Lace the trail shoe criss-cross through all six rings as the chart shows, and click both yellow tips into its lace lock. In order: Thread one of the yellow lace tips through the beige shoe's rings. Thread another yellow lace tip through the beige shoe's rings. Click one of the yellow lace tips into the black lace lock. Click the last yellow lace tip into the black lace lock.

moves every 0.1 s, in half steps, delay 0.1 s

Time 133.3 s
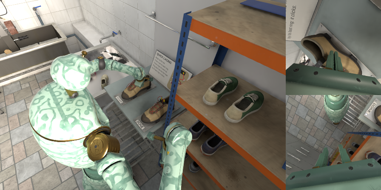C549 R517673308483598502515500599034e502646255 L496718469516592536459540418002e418668483

L535476495472490448500
L546474487476498461500
L556468478480506478500
L557460468484512488500
L554452461485514494500
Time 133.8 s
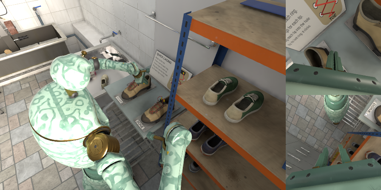C549 R517673308483598502515500599034e502646255 L507708465550585517477532408002e409671486

L550446457488514498500
L549442454488514498500
L549442454488514498500
L549442454488514498500
L549442454488514498500
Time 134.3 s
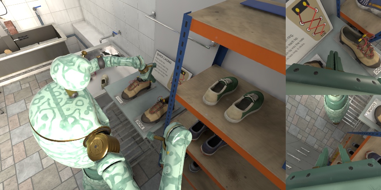C549 R517673308483598502515500599034e502646255 L520692452555583501467523409002e420665482

L547444457489512496500
L543448460489512496500
L537456466490510497500
L526470478492506498500
L519484487497504498500
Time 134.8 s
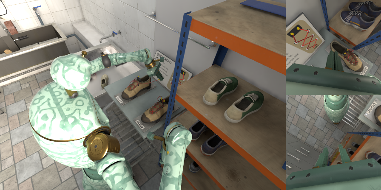C549 R517673308483598502515500599034e502645255 L531676440557581486457515411002e432658476

L511496497498502499500
hold
hold
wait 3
L506504506
hold
